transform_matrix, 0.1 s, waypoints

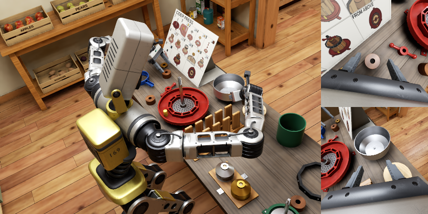R 573 -108 125, 33 64 -69, 89 -47 -1, 66. L 520 397 74, 25 -52 -82, -90 -43 0, 76. Base. Camera -253 -817 1139, 36 63 -69, 78 -61 -16
right matrix: 0.329 0.885 0.329 0.573 0.611 -0.465 0.640 -0.108 0.720 -0.010 -0.694 0.125; gripper: 0.066
left matrix: 0.353 -0.903 0.246 0.520 -0.741 -0.430 -0.516 0.397 0.572 0.000 -0.821 0.074; gripper: 0.076
base: 0.000 0.000 0.000

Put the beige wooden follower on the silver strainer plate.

right matrix: 0.381 0.841 0.384 0.621 0.580 -0.541 0.609 -0.154 0.720 -0.010 -0.694 0.100
left matrix: 0.353 -0.903 0.245 0.520 -0.741 -0.430 -0.516 0.397 0.572 0.001 -0.821 0.074
